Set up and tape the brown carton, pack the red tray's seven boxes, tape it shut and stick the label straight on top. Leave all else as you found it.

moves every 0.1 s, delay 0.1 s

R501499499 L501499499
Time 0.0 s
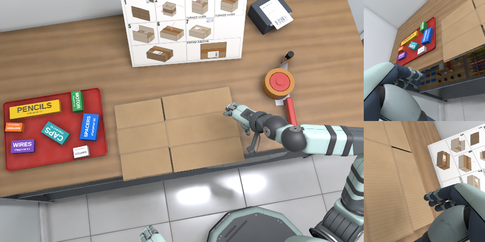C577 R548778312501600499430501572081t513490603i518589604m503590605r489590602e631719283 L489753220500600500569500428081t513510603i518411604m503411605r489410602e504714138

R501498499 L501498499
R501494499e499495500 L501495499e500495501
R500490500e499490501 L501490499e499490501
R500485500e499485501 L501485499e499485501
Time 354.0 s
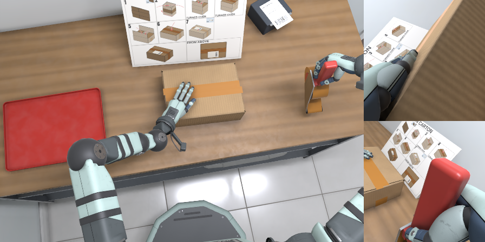C577 R605743339461588473449504586014t513522604i515547604m503550605r490543601e624684260 L503793329519590540462544419024t544412563i522380581m503371585r485378582e444706271

R505498507495524506500e511508490 Lt500500501i499506507
R504499506494525506500 Lt502501500m501506506
R504499506494525506500 Lt501500500
R504499506494525506500 Lt499500500i499507507
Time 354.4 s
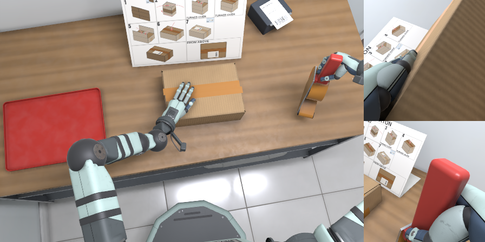C577 R607743342447583482479507597014t513522604i515547604m503550605r490543601e629687255 L503793329519590540462544419025t543412562i522379581m504371585r485378582e444706271

R504499506494525505500 Lt500500501i499508508
R504499506494524505500 Lm501507507
R505500507494523507500 Li499507506
R507503508493522510500 Lt498500500
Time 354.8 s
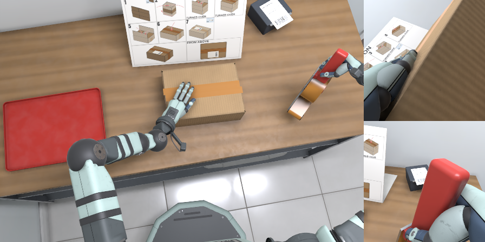C577 R609743345435576499519517597014t513521604i515546604m503550605r490543601e633688251 L503793329519590540462544419024t544412562i522380582m504371585r485378582e444706271

R508506508492521511500
R508505509493520511500
R508505508493520511500 Lt500500501i500506506
R508505508492520512500 Lt501500500
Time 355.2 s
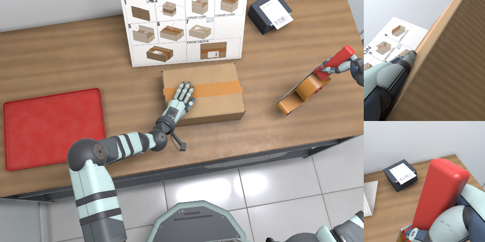C577 R612745349427567512542530586014t512522604i515546604m503550605r490543601e633690251 L503793330519590540462544419024t542412562i522380581m504371585r485378582e444706271

R508505508492520512500
R506506508492520512500 Lt499500500
R501513506493518516500 Li499506507
R493524503494515521500 Lr500502503
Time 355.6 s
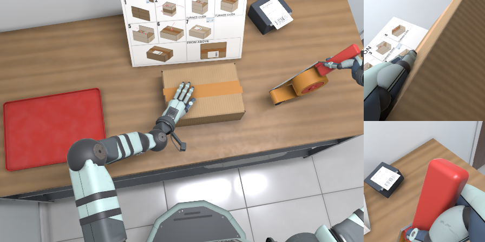C577 R616747353422556528558547566014t512522603i515547604m503550605r490544601e633693253 L503793330519590540462544419024t543412562i523380581m504371585r485378582e444706271

R489531500495513524500
R488533499496513525500 Lt500500501m500507507
R492533500497509523500 Li499507507
R499533500498504518500
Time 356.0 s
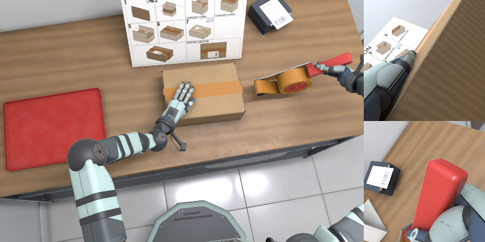C577 R613757355416534543553570548014t511522603i515547604m503550605r489544602e634702254 L503793329519590540462544419024t542412562i523379581m504371585r485378582e444706271

R503533501498501515500
R504533501498500514500
R502523499499500510500 Lr500502502
R500509498500500505500 Lm501507508
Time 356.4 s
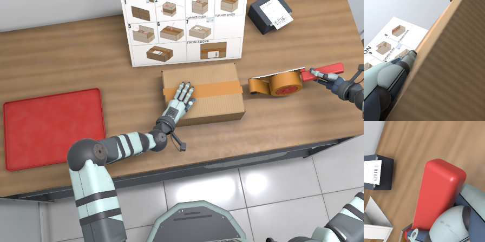C577 R613773356413511547534584542014t510522603i515546604m503551605r489545602e632714258 L503793329519590540462544419024t542411563i522380581m504371585r485378582e444706271

R499499499500500502500 Lr500503503
Lr500502502
Lm501506507
R495501501 Lm501507507r500503503
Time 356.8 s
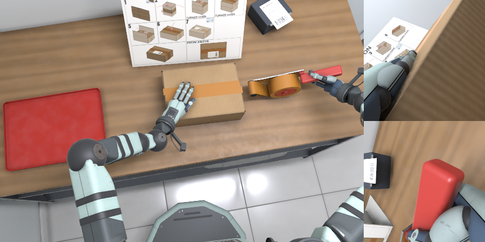C577 R613776355412508547530585542014t510521603i515546604m503551605r489545602e631717258 L503793329519590540462544419024t542411563i522380581m504371586r485378582e444706271

R490505502 Li500507507m501508508r500503503
R487507503 Lm501509509
R487507503 Lm501507507
R487505502 Lm501506506
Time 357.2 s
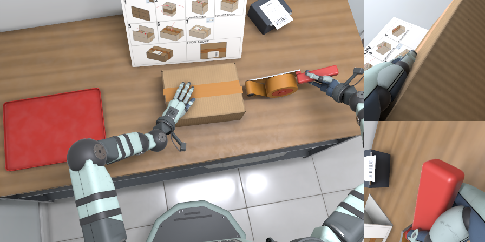C577 R610778356412508547530585542014t510521603i515546604m503551605r489545602e630718259 L503793330519590540462544419023t542411563i522380581m504371586r485378582e444706271

R488501500
R489498498t503526490m501487494 Lm500507507
R491498498
R492499498
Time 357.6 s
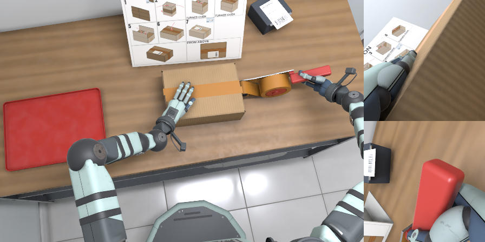C577 R605780357412508547531585542014t510521603i515546604m503551605r489546602e629718260 L503793330519590540462544419024t542411563i523380581m504371585r485378582e444706271

R494499499499499502500t504527490
Lt500501500
hold
Rt506527491i502486494r501495498 Lm501507507
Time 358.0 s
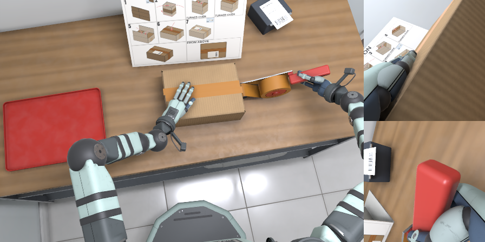C577 R605780357412508547530586542015t509521603i515546604m503551604r489546602e629718260 L503793330519590540462544419023t542411563i522380581m503371586r485378582e444706271

R495498499 Lt502500500i500506507
R494498499i501488495
R494499499500500501500t505527490i499494498 Lt503501500
Rt506527490i498496498 Lt499500500i500506506
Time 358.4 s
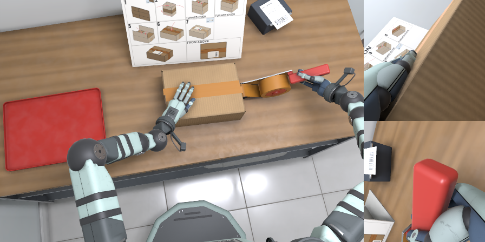C577 R604780357412508547530586542014t510521604i520543604m504551604r490547602e629718260 L503793330519590540462544419024t543412562i523379581m504371585r485378582e444706271

Lt499500500r501502503
Ri498493497
hold
R496502499499499505500i499491496 Li499506506r500503503
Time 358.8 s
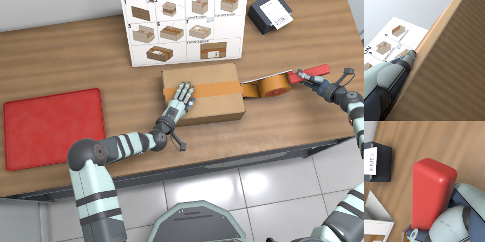C577 R604780357412508547530585542014t511521603i518545604m504551605r489547602e629718260 L503793330519590540462544419024t542412562i523379581m504371585r485378582e444706271

R496505500498499510500 Lr500504504
R496505500498500512500 Li499507506r500503503
R495502500499500511500t506527490i498493497
R494495500499499508500
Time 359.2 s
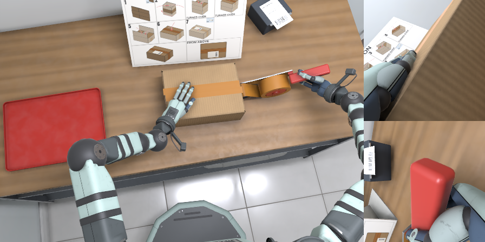C577 R605781357412500547522588541014t511521603i519544604m504551604r489547602e628722261 L503793330519590540462544419024t542412562i522380581m504371585r485378582e444706271

R494486500 Li500506506
R494482500 Li500505506
R494484498 Lt500500501
R494487498 Li499506507
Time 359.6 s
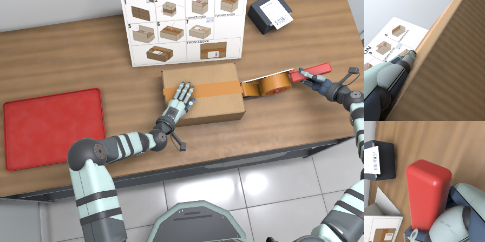C577 R605777358412496547518590541014t511522603i518545604m504552605r489548602e628721260 L503793330519590540462544419024t542412562i523380581m504371585r485378582e444706271

R494486499500499501500
R494484500500500499500t508527490i499491497r501492496
R494480499500500498500 Lt500501500
R494478499500500497500 Li500507507
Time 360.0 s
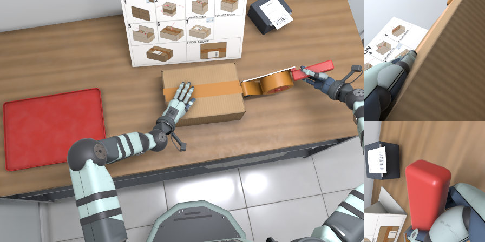C577 R605772357412497547519589541014t511522603i518545604m504552605r489548602e630717259 L503793330519590540462544419024t542411562i522379581m504371585r485378582e444706271

R498478499500500495500i499490495r501495498 Lm500508508
R494467499501500487500e506476493 Lt502501500
R488453498502500477500e506464490
R482442497503499469500e500457494 Lt504501500
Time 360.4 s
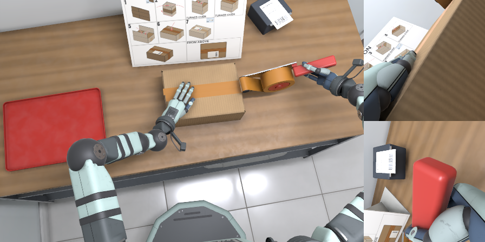C577 R603765357412504547526587542013t514522604i518545604m504551605r490547601e633709256 L503793330519590540462544419024t542412562i523380581m504371585r486378582e444706271

R481440496503500466500e493458500 Lt503501501
R479448496504499468500 Lt500500501
R475462495504497471500 Lt501501501
R473472494504496473500t503525490i499491497 Lt500500501
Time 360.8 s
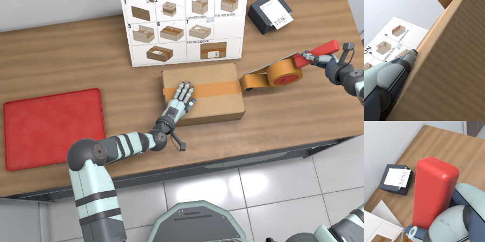C577 R596740356424544548564560547013t515523604i518545604m504551605r490546601e632692254 L503793330519590540462544419024t544412562i523380581m504371586r485378582e444706271

R471474494504495473500 Li499506506
R471474494504495473500 Lm500507508
R471474494504495474500t501525491i499490496 Lt498500500
R478481495504497481500 Lr500503503
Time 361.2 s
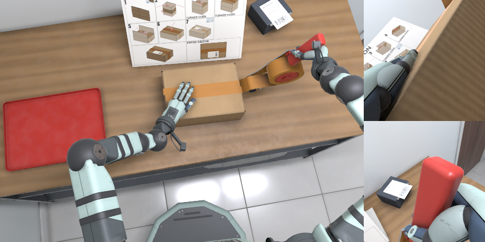C577 R586731354441565547578531554013t516523603i518546605m504551605r490545601e623679258 L503793330519590540462544419024t544412563i522380581m504371585r485378582e444706271

R489491497502499491500 Lm500508508
R498498499t499525490 Lm500509509
R501499500 Lt502501500
Lt502500500m500508507
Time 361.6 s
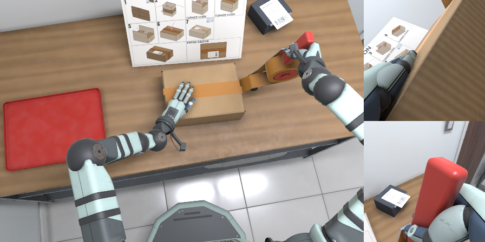C577 R580725353455575548581511558012t517523604i518546605m504550605r490544600e616673260 L503793330519590540461544419024t542412562i523380581m504371586r485378582e444706271

Rt498524490 Lt501500500
R498499499500500499500 Lt502500500m500507507
R498500499 Lt499500500
Rt497524491 Lm500508508
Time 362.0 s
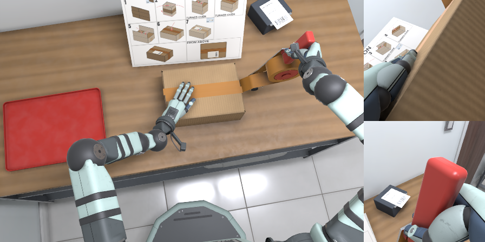C577 R580725353455575548581511558012t516523604i518546605m503550605r490544600e616673260 L503793330519590540461544419024t544412562i522380581m504371585r485378582e444706271

Lm500507508
hold
Lt501500501
R496500500t497525490m500487494r500499499 Lt502501501m500508508
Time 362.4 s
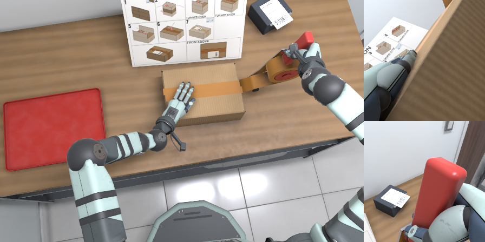C577 R580726353456575548581510558012t516523604i518546605m503550605r490544600e616673260 L503793330519590540461544419024t542412562i522380581m504371585r485378582e444706271

R485503501500500499500 Lt500500501
R474505502500500498500
R468506502500500497500 Lt499500500i500506507m501507507
R469507501t498524490m503488494
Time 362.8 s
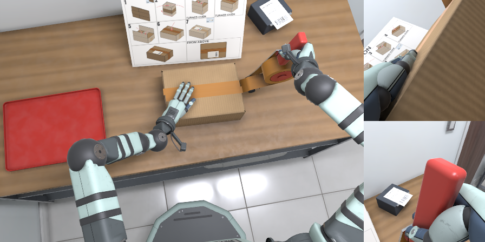C577 R574727353456576548581509558012t514523604i518545604m501550605r490545600e612672263 L503793329519590540461544419024t543412562i522380581m503371586r485378582e444706271

R476510500 Lt497500500
R485511499500500499500 Li499505506m500508507
R493511498 Lt498500501i499506506
R498509498 Lt500500501
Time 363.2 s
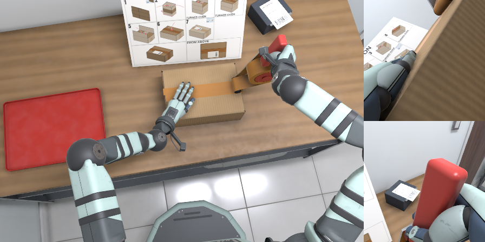C577 R565731354458577549581507558012t514523603i518545604m502550605r490545600e604671268 L503793330519590540461544419024t541412562i523379581m504371585r485378582e444706271

R500507499t495524490m502488494r500499500
R500505500r500501501 Lt499500500m500507507
Lt499500500
hold
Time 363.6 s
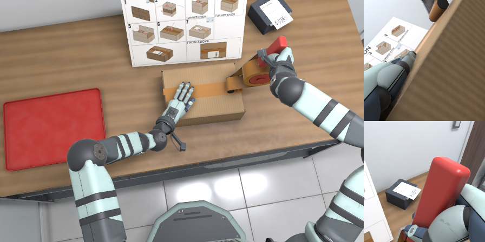C577 R564733353457576549581508558011t517523603i518545604m502549604r490544600e604672269 L503793329519590539461544419023t541411563i522379581m503371585r485378582e444706271

R498503499 Li500507506
R491503499t492524490i499491497r500499500e493503506
R483503498 L498505497m501507508
R477504497499500499500 L498489496
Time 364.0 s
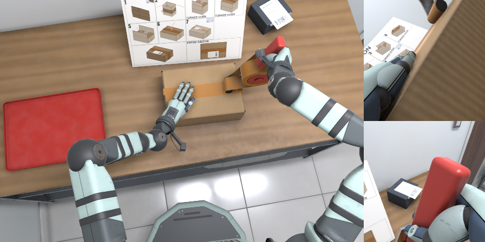C577 R561733353457576549581508558012t516523603i518546605m502549604r490544601e603673269 L503793330519590539461544419023t540411562i522380581m503371585r485378582e444706271

R474504496499500500500 L492473493495500502500t501500500i500505506m501507508
R472504495499500501500t491524490i500489496r500499500 L470470481493498503500t504500500r500499500e473465484
R471504495499500501500 L448477468491495504500i500496497m500496496r500498498e458465474
R469504495500500500500 L438484461490494504500t505501500i500495495m499495494r500498498e457468468
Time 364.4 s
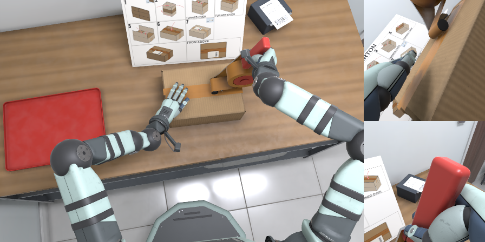C577 R551734353454575548580512558012t516523603i518546605m502549604r490543601e597672272 L494784324515593533461536415017t543411563i522385587m504378593r485379584e438695268

R468504496500500500500t490525490i498492497r500499500 L437485461489495504500m499495494r500498497
R470505497499500501500 L437486462489495504500i500498497m499497496r500498497
R471505497499500501500 L444487466490495504500t499500500m500498498
R471505497499499501500t490525489i499491496r500499500 L467492478t501501500
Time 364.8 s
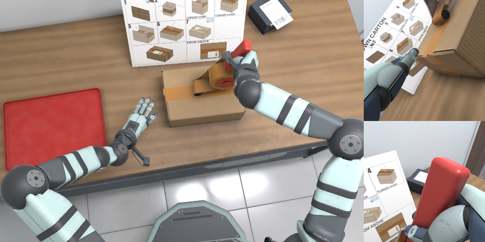C577 R537735351451573548580515558012t516523604i518546605m502549604r490543601e588672275 L468778308507598519467521408024t546412562i522380582m503372586r485380584e421682251

R470505497499499502500 L489497492497499501500t501500500
R471505498500500502500 Lr500498497
R471506498500500502500t489525489r500498499
R470505497500500502500
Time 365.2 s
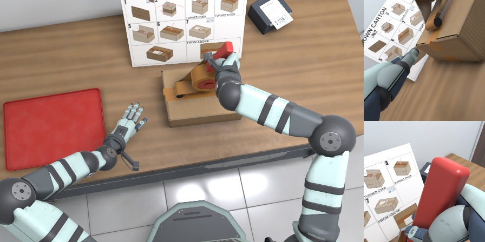C577 R524737351447571547579520558012t515523603i518545604m502549604r490543601e578673277 L462777304506599515468516407025t547413562i522380581m504371586r486380585e416678245

R471504497499500502500
R477504498499500501500
R484504499500500500500
R488502500501500500500
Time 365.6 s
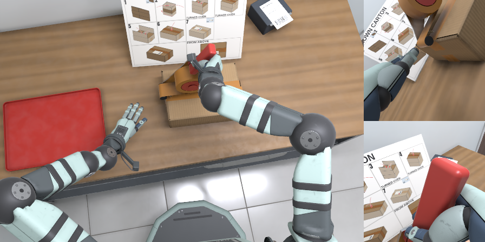C577 R512739350444569546578525558012t514522603i518545604m502549604r489543601e569675278 L462777304506599515468516407025t547413562i522380581m504371586r486380585e416678245

R489501499500500501500
R487503498500500503500i499493498m502487494r501496498 L502499498
R484508497500500503500
R487512498
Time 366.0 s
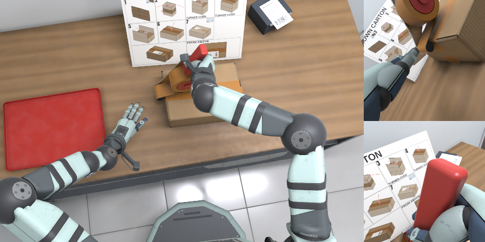C577 R508739350442567547577527558012t511523603i518545604m502551605r489545602e565677279 L462776304505599516468516407025t547413562i522380581m504371586r486380585e416678245

R495511500500500500500t493524490i500491496
R500509499
R502507497500500500500
R501496497500500501500t493525490i499495498
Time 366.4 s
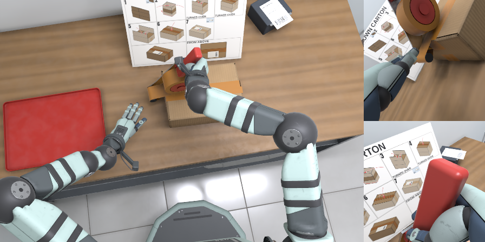C577 R503744350440565546576529558012t512522603i519544604m503550605r489544601e562680280 L462777304506599515468516407025t547413562i522380581m504371586r486380585e416678245

R500482498499500502500
R506466499499500504500e513488496
R513459498500500504500t497525490r501492496
R512472497
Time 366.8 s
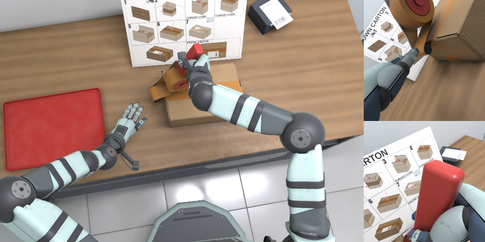C577 R504735350437563546575533557013t508522603i519545604m503551605r489547602e565677279 L462777304506599515468516407025t547413562i522380581m504371586r486380585e416678245

R506488497
Rt499525491
hold
R500500499500500501500
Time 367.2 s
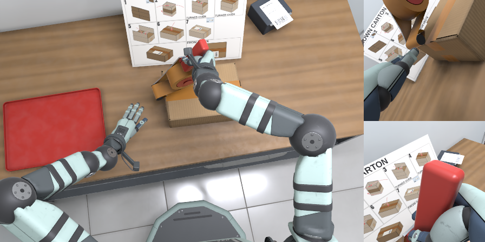C577 R506730350437562546575533558013t508522603i518545604m503551605r488547602e569674277 L462777304506599515468516407025t547413562i522380581m504371586r486380585e416678245

R502499498
Rt501525491 L502499499
L501499500
hold
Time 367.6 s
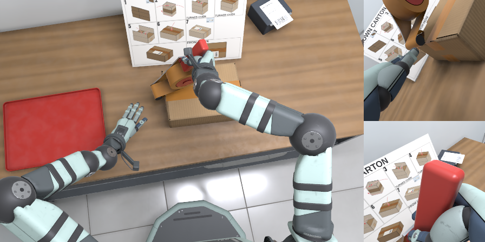C577 R506731350437562546575534558013t509522603i518545604m503551605r488547602e569674278 L462777304506599515468516407025t547413562i522380581m504371586r486380585e416678245

hold
R505498499 L501499499
R527497500500500501500t501525491r502491496
R551496502500500502500
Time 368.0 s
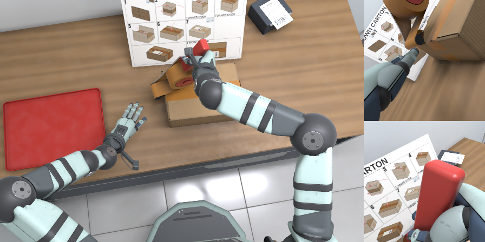C577 R507731350436562546574534558013t509522603i519545604m503551605r488547602e569674277 L462777305506599515468516407025t547413562i522380581m504371586r486380585e416678245

R565497503499500503500
R566497502499499503500t502525491
R563497502499499503500
R561496502500500503500
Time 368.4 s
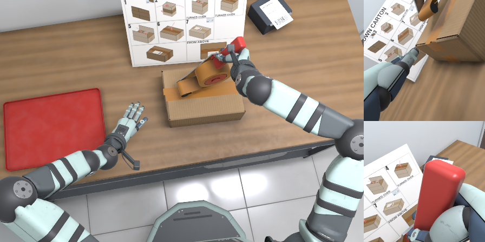C577 R534730352434560545573537558013t510522603i519545604m503551605r489546601e592674275 L463777305505599515468516407025t547413562i522380581m504371586r486380585e417678245

R560496503500500503500e548514482
R561497503499500503500
R562497503
R562496502500500502500
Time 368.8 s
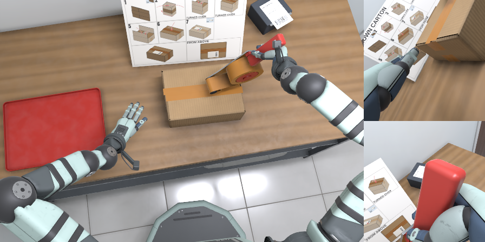C577 R560729354432558545572540557013t511522603i519545604m503551605r489546601e614679266 L462777305506599515468516407025t547413562i522380581m504371586r486380585e416678245

R562497502500500503500
R561499502500500503500t502525491i499493498r502491495
R555510501498498503500
R549522499497497504500
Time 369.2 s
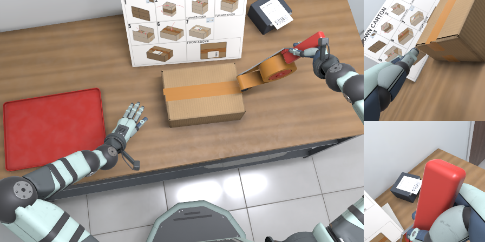C577 R587729356430555545570542557013t511522604i519546605m503551605r489546601e627684257 L462777305505599515468516407025t547413562i522380581m504371586r486380585e416678245

R547528498496496504500
R547529497496496504500i498492497r501492496
R547529497496496504500
R542526496497495503500
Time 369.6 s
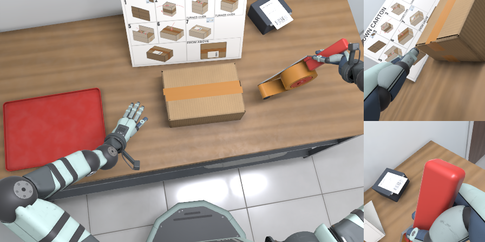C577 R607742355424554537564550559013t512522604i518546605m503551605r489545601e633692253 L462777305505599515468516407025t547413562i522380581m504371586r486380585e416678245

R521511492502487496500
R499496488507478488500
R487488486510474485500
R486488485510474485500
